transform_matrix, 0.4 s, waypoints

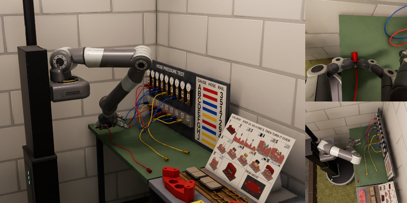R 370 232 52, 24 67 -70, 97 -23 10, 9, tips 0 -20 158, 30 116 164, 0 13 160, -30 120 161. Base. Camera -509 -1946 830, 47 85 -26, 88 -48 -1
matrix: 0.092 0.968 0.235 0.370 0.707 -0.230 0.669 0.232 0.702 0.105 -0.705 0.052; gripper: 0.009; thumb: 0.000 -0.020 0.158; index: 0.030 0.116 0.164; middle: 0.000 0.013 0.160; ring: -0.030 0.120 0.161
base: 0.000 0.000 0.000

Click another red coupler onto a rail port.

matrix: 0.261 0.892 0.369 0.421 0.662 -0.444 0.603 0.167 0.702 0.087 -0.707 0.093; gripper: 0.000; thumb: 0.000 -0.012 0.154; index: 0.030 0.115 0.165; middle: 0.000 0.002 0.154; ring: -0.030 0.113 0.167
